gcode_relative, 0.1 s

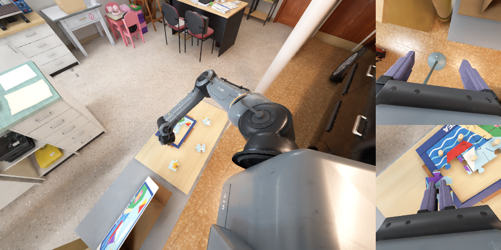R 423 -339 84, 31 -26 -92, -65 -76 0, 10. L 244 423 212, 23 12 -96, -25 -95 -18, 94. Base. Head -73 61. Camera 179 -62 902, 14 -46 -88, -96 -29 0

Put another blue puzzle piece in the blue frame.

T1 G91 G1 X-0.6 Y-3.9 Z0.2 A0.0 B0.2 C-4.2 S1.4
